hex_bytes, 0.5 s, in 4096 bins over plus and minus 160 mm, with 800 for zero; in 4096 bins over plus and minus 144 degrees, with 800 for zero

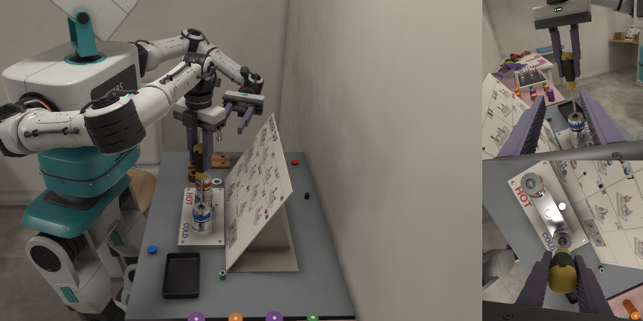R -88 588 921, 1 100 1, 83 0 -56, 32. L -16 573 1092, -29 13 -95, -96 0 29, 52. Base. Camera 840, 2 53 85, 100 -3 0

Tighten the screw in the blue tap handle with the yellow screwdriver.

7EF816802803805B80FFF800800800800800800977800800800
